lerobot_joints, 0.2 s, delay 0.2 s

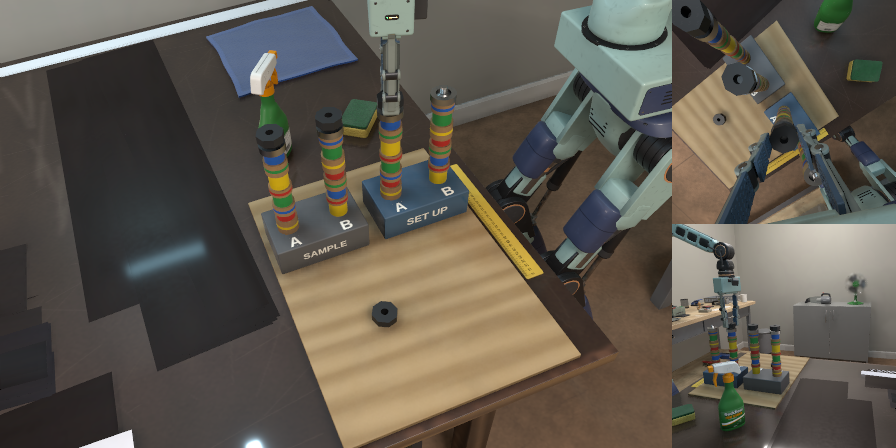R joints -9 24 5 92 -2 64 30, 526 113 289, 1 0 -100, -26 -97 0, 42. Torso joints 381. Camera 767 851 834, -12 -67 -74, -96 26 -8
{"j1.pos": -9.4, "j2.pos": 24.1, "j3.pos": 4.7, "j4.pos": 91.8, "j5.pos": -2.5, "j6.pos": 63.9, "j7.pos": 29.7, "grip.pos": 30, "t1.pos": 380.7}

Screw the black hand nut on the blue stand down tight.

{"j1.pos": -16.2, "j2.pos": 24.2, "j3.pos": -4.5, "j4.pos": 91.8, "j5.pos": 2.4, "j6.pos": 63.9, "j7.pos": 74.5, "grip.pos": 24, "t1.pos": 380.7}
